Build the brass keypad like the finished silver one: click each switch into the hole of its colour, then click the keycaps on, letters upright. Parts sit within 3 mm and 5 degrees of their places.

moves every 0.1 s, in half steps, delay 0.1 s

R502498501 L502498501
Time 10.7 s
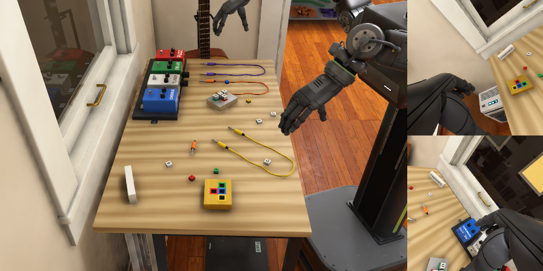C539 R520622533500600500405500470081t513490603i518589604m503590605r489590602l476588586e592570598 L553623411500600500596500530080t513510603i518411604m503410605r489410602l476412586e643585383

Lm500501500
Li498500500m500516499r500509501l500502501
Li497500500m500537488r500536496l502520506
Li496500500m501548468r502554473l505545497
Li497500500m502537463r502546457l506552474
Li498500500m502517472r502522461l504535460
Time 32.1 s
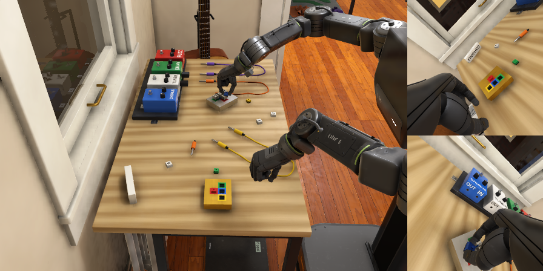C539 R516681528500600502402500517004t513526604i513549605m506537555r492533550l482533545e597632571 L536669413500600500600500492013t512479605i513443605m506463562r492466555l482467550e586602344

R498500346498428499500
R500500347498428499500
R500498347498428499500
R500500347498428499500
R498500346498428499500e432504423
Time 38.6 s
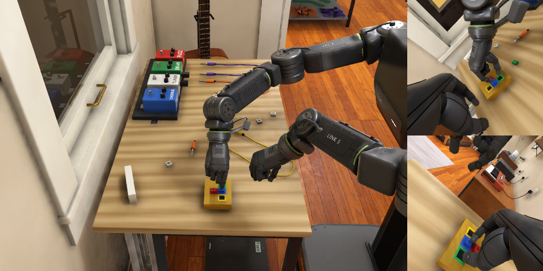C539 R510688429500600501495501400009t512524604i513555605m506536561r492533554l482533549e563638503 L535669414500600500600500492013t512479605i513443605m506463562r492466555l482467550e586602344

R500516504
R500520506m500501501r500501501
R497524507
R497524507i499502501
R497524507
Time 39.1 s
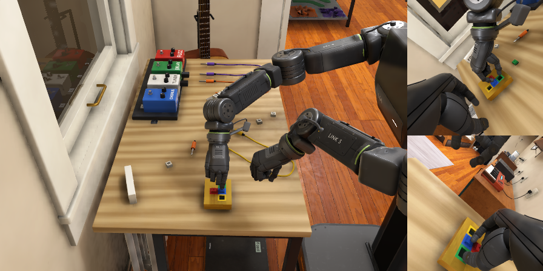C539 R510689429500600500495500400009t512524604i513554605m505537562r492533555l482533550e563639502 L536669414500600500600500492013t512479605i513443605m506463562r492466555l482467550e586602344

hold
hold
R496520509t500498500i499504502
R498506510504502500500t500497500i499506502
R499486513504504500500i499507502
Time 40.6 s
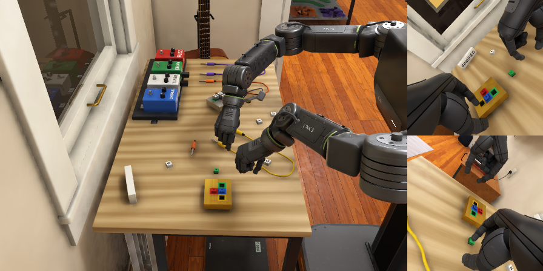C539 R519681467499600501465500406014t512521604i512558605m506537562r492534555l482533550e575632549 L524674428500600500600500492013t512479605i513443605m506463562r492466555l482467550e571603361

R537500649501530498500 L426534597
R537498649501532498500 L427538594
R536498646501532498500 L438544578
R536498646501532498500e602480584 L454548561
R536498646501530498500 L472548536
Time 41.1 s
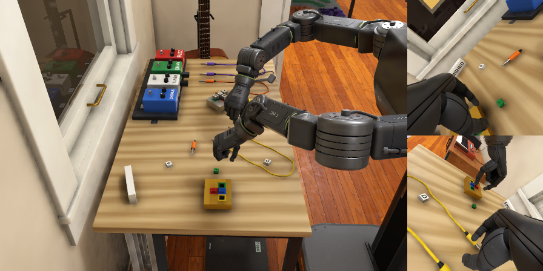C539 R527681496500600500446500416014t512521604i513558606m506537562r492534555l482533550e594630569 L511682447501600500600499492013t512479605i513443605m506463562r492466555l482467550e561609381

R536498646502530501500 L487542516
R536498646502530501500 L496528505
R536498644502530501500
R536498644501530498500
R535500642501530498500
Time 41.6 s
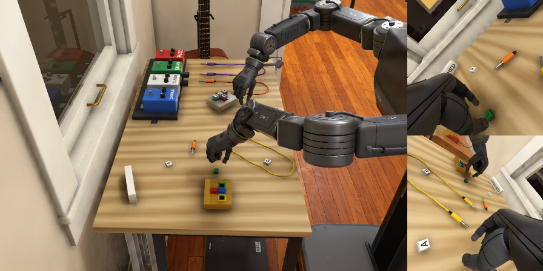C539 R534681523499600500431500428014t512521604i513558606m506537562r492534555l482533550e612627578 L508688451500600500600500492013t512479605i513443605m506463562r492466555l482467550e559614384

R530512622501528498500 L503500497
R524526596500524500500
R515536558502518501500
R508540529
R504528510
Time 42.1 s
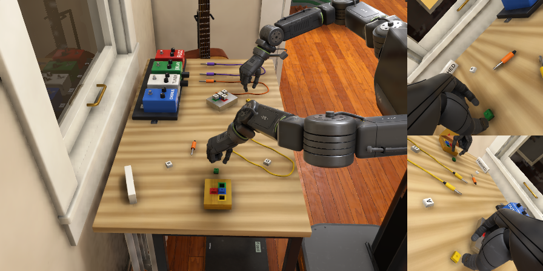C539 R540685547500600500418500443014t512521604i513558606m506537562r492534555l482533550e627624582 L508688451500600500600500492013t512479605i513443605m506463562r492466555l482467550e559614384

hold
R503504499
hold
hold
hold
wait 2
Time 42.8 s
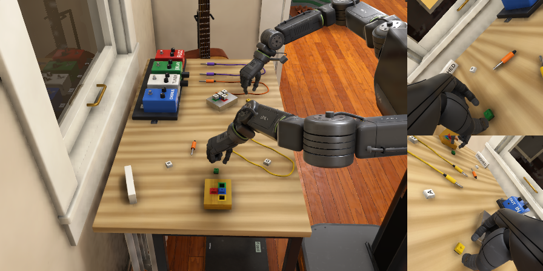C539 R540688548500600501418500443014t512521604i513558606m506537562r492534555l482533550e627624582 L508688451500600500600500492013t512479605i513443605m506463562r492466555l482467550e559614384

R502498494 L500498496
R500498494 L500498494
hold
hold
hold
L498514499
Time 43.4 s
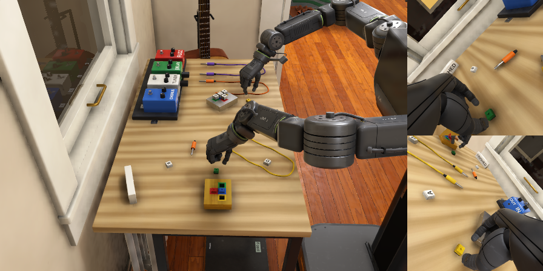C539 R540688547500600501418500443014t512521604i513558606m506537562r492534555l482533550e627624582 L508688450500600500600500492013t512479605i513443605m506463562r492466555l482467550e559614384

L494530500e497514514
Re497498501 L494540500
L496540498
L499532497
L501526498
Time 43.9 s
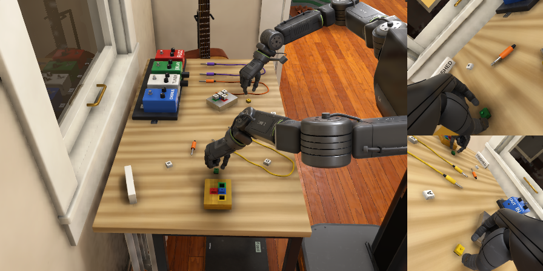C539 R540688547500600501418500443014t512521604i513558606m506537562r492534555l482533550e627624582 L507695450500600500600500492013t512479605i513443605m506463562r492466555l482467550e559617386

L501516498
hold
hold
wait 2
Lt500494500i500505500
hold
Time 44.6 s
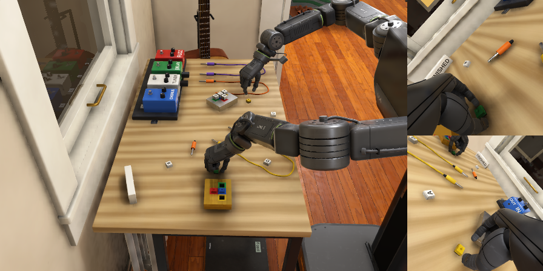C539 R540688547500600501418500443014t512521604i513558606m506537562r492534555l482533550e627624582 L507697450500600500600500492013t512479605i513443605m506463562r492466555l482467550e559618387

Lt500494500i500505500
Lt500495500i500505500
Lt500495500i501505500
Lt500498499i500503499
Lt501493498i501506498m500500499r500500499l500500499
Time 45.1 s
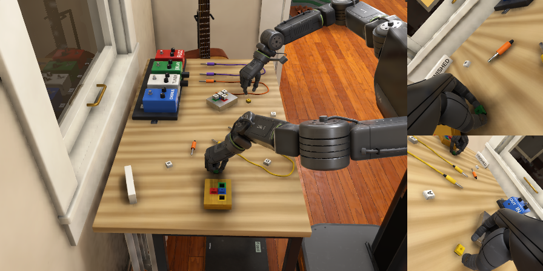C539 R540688547500600501418500443014t512521604i513558606m506537562r492534555l482533550e627624582 L507697450500600500600500492004t512473605i513448606m506463562r492466555l482467550e559618387

Lt501492497i501507497m500500497r500500497l501500498
L503490499t501491498i501508498
L503472499m500500497l501500498
L503448493t501492498m500500497r499500498l500500498
L504424484500498500500r499500498l500500498
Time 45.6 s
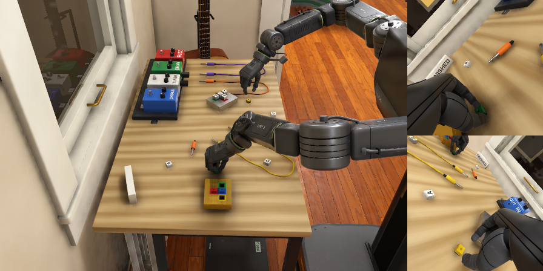C539 R540688547500600501418500443014t512521604i513558606m506537562r492534555l482533550e627624582 L507696450500600500600500492003t513472605i513449606m506463559r492466553l483467548e559617386

L512418460500496500500
L518430423500494500500m500500497r500500498l500499498
L525458402500494500500e534470417
L523492401500494500500e533486423
L518518423
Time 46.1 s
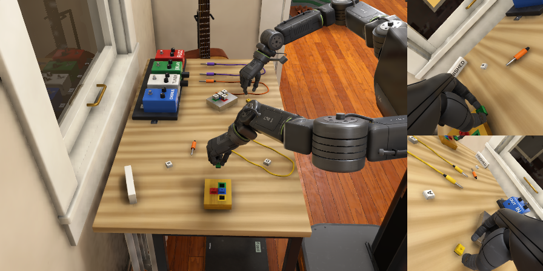C539 R540688547500600501418500443014t512521604i513558606m506537562r492534555l482533550e627624582 L509682439499600500600501495002t513471605i513450606m506463555r492466550l482466545e564609372

L512536455501496498500r500499499l500499499
L506532479
L503522493
hold
hold
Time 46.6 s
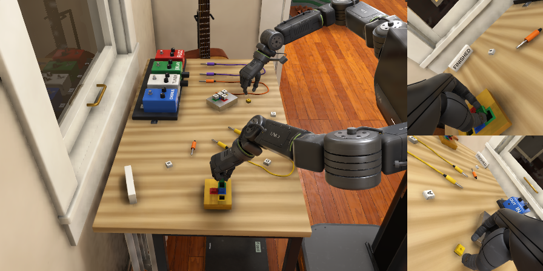C539 R540688547500600501418500443014t512521604i513558606m506537562r492534555l482533550e627624582 L510688431500600500600500497002t513471605i513450606m506463554r492465549l482465544e565611368

L503500499
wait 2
L501504498
L501508498
L501512498500498500500
L501514498
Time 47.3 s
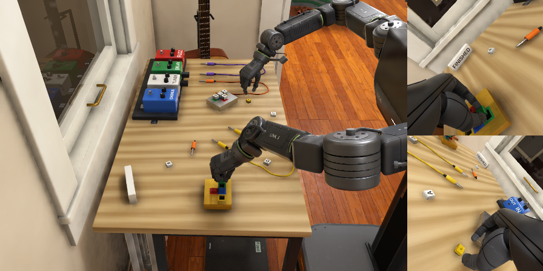C539 R540688547500600501418500443014t512521604i513558606m506537562r492534555l482533550e627624582 L510688431500600500600500497002t513471605i513450606m506463554r492465549l482465544e565612368

L503514497
L503512497
L503510499
L501510498
hold
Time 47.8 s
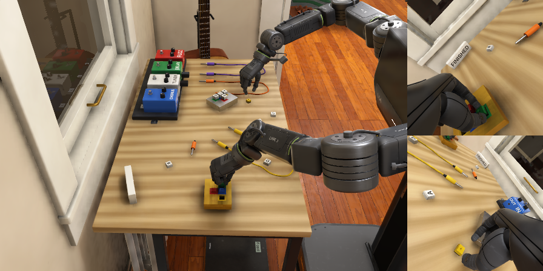C539 R540688547500600501418500443014t512521604i513558606m506537562r492534555l482533550e627624582 L510691431500600500600500498002t513472605i513450605m506463554r492465549l482465544e565614369

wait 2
Lt500496499i500503499
Lt499500500i500501500
Lt500501500i500499500
Lt500502500i500498500
Lt500502500i499497500
Lt500503500i499496500
Lt500505500i499495500
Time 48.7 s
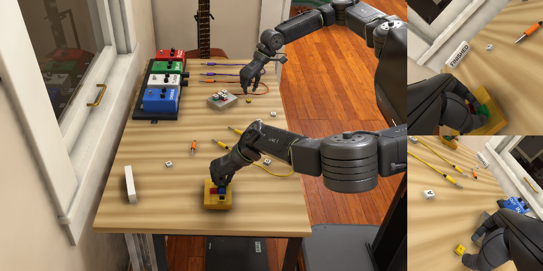C539 R540688547500600501418500443014t512521604i513558606m506537562r492534555l482533550e627624582 L510692431500600500600500498005t513474605i513449605m506463554r492465549l482465544e564614369

Li499495500
Lt500505500i499495500
Li500496500
L503494499
L503482499t500499500i500499500m499500508r500501507l500502506
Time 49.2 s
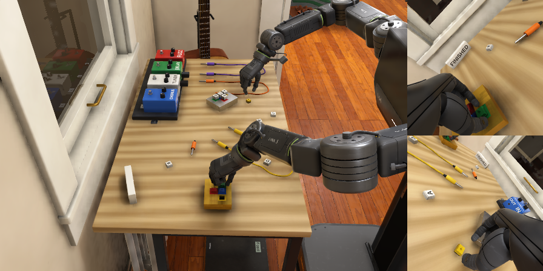C539 R540688547500600501418500443014t512521604i513558606m506537562r492534555l482533550e627624582 L510692431500600500600500498011t513478604i512444605m506463554r492465549l482465544e564614369

L507474499t501493499i501505499m499500507r500501506l501502505
L515474500t501490498i501508498m500500503r500500502l500501502
R502506496 L522482498t500499500i500500501m500500503r500500502l500500502e504486495
R498524495 L526490500t499500500i500499500m500500502e504488495
R497538492500502500500 L524498499t500497500i500502500m500500501r500500501l501500500
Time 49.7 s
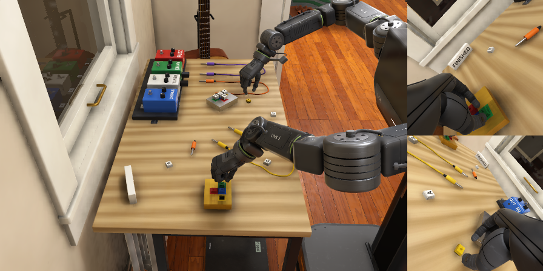C539 R540688547500600501418500443014t512521604i513558606m506537562r492534555l482533550e626624582 L512688431500600500600500498005t513473604i513446605m505464561r492466554l482467549e565611368

R496542494 L515502500t500503500i499500500m500500501r500500501l500500501
R498538495 L507506499t500503501i499499501
R501528498500500500500 L503510497m500500501l500500501
R501520498 L503514497
R503510499 L507518494t500501500
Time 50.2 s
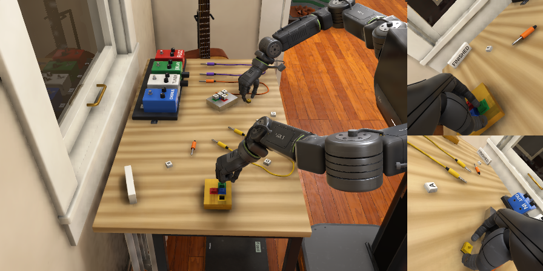C539 R539696546500600500417500444014t512521604i513558606m506537562r492534555l482533550e624626582 L514689431500600500600500498009t513476605i512445606m505464562r492466555l482467550e565612367

L507520494
L507524492
L507524494
hold
Li500502500
